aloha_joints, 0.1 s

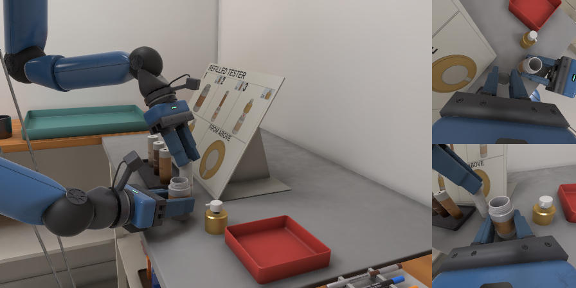R joints -21 -6 67 109 -35 59, 446 59 34, 55 80 -23, 82 -57 0, 42. L joints -6 -16 115 11 -68 160, 440 139 97, 48 -22 -85, -42 -91 0, 26. Torso joints 831. Base. Camera 643 -581 351, -18 94 -29, 98 20 2
[-0.104, -0.284, 2.001, 0.186, -1.187, 2.789, 0.28, -0.374, -0.102, 1.172, 1.904, -0.616, 1.023, 0.45, 0.831, 0.000, 0.000, 0.000]

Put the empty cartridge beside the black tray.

[-0.105, -0.287, 1.987, 0.187, -1.171, 2.786, 0.54, -0.374, -0.102, 1.171, 1.903, -0.617, 1.024, 0.35, 0.830, 0.000, 0.000, 0.000]
